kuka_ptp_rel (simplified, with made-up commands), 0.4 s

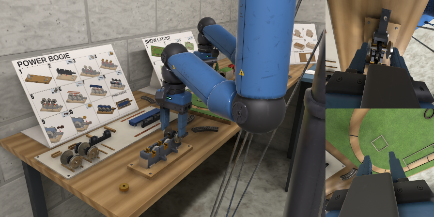R joints 39 -9 120 0 -112 1, 305 -400 117, 0 0 -100, -64 -77 0, 40. L joints -41 -13 117 0 -104 -66, 290 37 79, 1 0 -100, -96 28 -1, 51. Torso joints 818. Base. Camera 33 772 460, 34 -86 -37, -93 -37 0

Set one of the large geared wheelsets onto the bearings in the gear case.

L: PTP_REL {A1 0.04, A2 -0.11, A3 -1.55, A4 0.01, A5 1.67, A6 -0.03}
L: GRIP(41.5)
